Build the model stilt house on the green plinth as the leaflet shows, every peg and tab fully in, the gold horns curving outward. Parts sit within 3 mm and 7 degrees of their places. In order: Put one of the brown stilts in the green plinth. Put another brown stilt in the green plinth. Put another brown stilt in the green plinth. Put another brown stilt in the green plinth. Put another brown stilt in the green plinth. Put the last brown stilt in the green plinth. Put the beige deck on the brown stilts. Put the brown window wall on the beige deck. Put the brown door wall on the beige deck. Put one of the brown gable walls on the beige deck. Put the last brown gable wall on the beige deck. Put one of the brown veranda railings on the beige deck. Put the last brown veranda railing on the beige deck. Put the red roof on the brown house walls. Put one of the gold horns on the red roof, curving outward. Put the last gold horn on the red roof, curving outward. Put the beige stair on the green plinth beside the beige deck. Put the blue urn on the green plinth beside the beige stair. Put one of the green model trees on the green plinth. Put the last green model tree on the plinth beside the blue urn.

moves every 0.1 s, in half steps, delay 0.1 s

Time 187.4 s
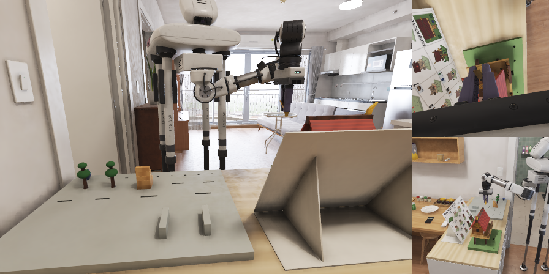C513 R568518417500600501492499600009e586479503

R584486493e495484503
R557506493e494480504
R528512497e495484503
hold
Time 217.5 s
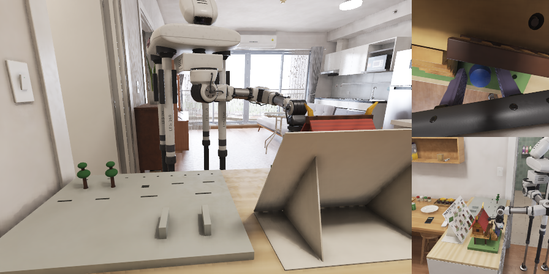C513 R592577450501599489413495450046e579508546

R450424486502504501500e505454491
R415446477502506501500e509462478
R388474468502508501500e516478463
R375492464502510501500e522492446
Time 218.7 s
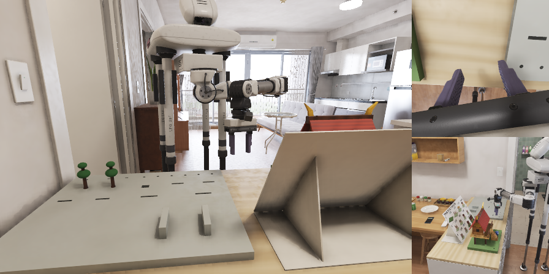C513 R525559432501600493406499465057e588495496

R373494465504510501500
R373494465502510501500
R373494465502510501500e437492351
R374492466501510503500e424490364
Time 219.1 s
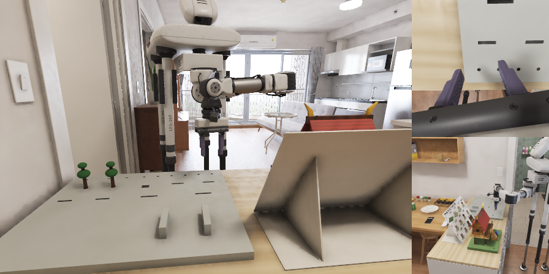C513 R498558425501600496404500472057e577494462

R374492468501508503500e411496373
R373492472502508501500e401494382
R372494473502510501500
R371494475502510501500
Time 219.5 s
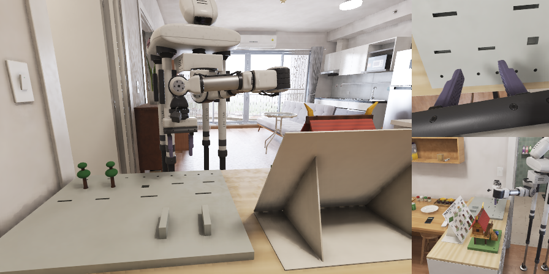C513 R475557419501600497403500478057e562492442

R370492479502510501500
R369492483502510501500e380498430
R370494485502510501500e375494443
R373494489502508501500e380498455
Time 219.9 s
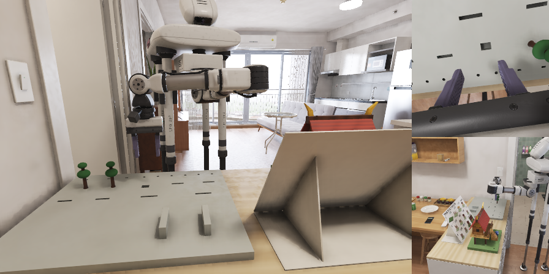C513 R447555415501600499401501485057e537493424

R382496489501508503500e385504467
R410508492501506503500
R445522495501504503500
R476520496
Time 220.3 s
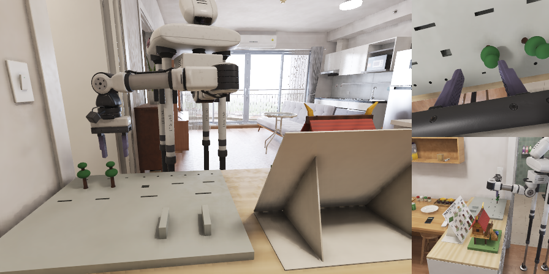C513 R422556413501600501400501491057e511494416

R492508498500502500500
hold
hold
hold
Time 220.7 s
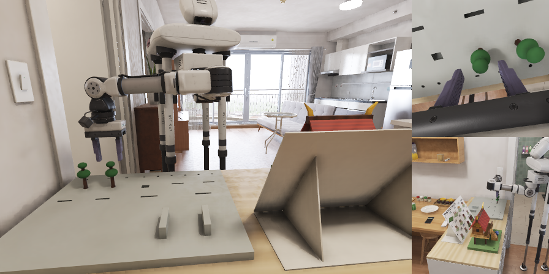C513 R420558413501600501400501492057e509495415

hold
hold
R503500499
hold
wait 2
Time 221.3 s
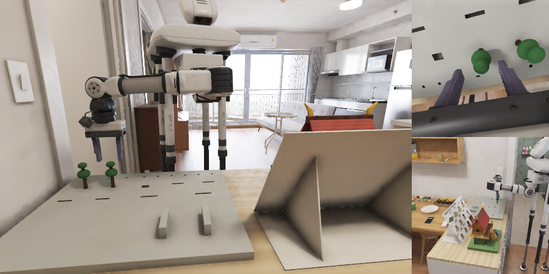C513 R420558412501600501400501492057e510495415

R497520501
R497542503497500501500
R497556501
R500556500e496520499
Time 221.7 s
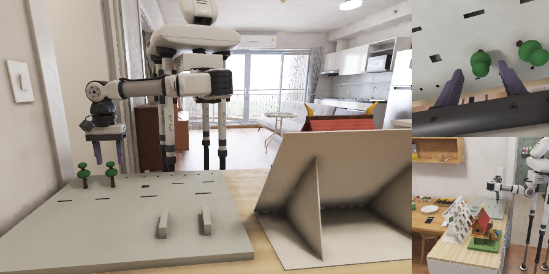C513 R420563413500600500400500492057e510499415

R500544500
R500528500
R500514500
hold
